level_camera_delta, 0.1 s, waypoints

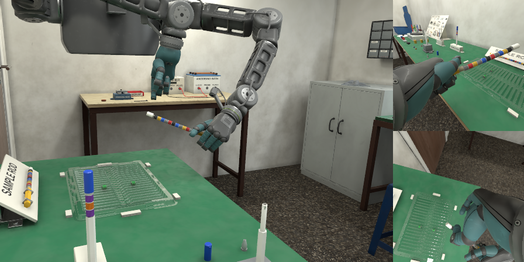R -109 118 880, -10 79 -61, -21 58 79, 16, tips 17 25 107, 17 68 108, 6 43 70, -10 40 61. L 4 264 850, -62 78 -8, 3 13 99, 0, tips 54 -100 78, 23 -47 56, 5 -45 53, -12 -43 47. Base. Camera 328, 1 23 97, 100 -3 0

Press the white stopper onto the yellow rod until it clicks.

R496458499534488480501t500500499i499500500m500501504r500500504 L465494513517514530500t500500500i500497499m500497499r500497499 B499500500
